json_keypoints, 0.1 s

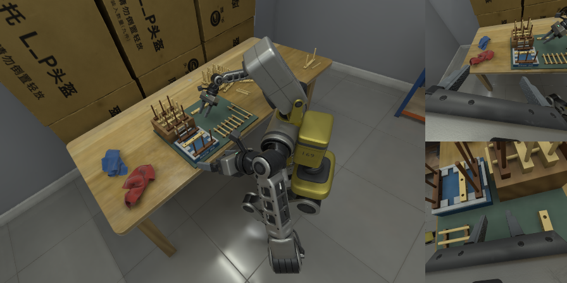R 531 -106 88, 25 61 -75, 92 -38 0, 40. L 205 335 347, 85 -16 -50, -37 -86 -36, 110. Base. Camera -46 695 912, 38 -56 -74, -89 -43 -13
{"right": {"points": [500.3, -179.4, 177.8, 503.0, -94.7, 87.7, 558.7, -117.9, 87.7]}, "left": {"points": [102.2, 354.4, 406.5, 180.6, 279.6, 323.5, 228.7, 390.9, 370.5]}, "base": [0.0, 0.0, 0.000]}

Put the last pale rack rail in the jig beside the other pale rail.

{"right": {"points": [518.6, -218.6, 169.4, 523.3, -130.5, 82.5, 578.8, -154.3, 82.4]}, "left": {"points": [102.3, 354.3, 406.3, 180.7, 279.5, 323.2, 228.8, 390.8, 370.2]}, "base": [-0.2, 0.1, 0.000]}
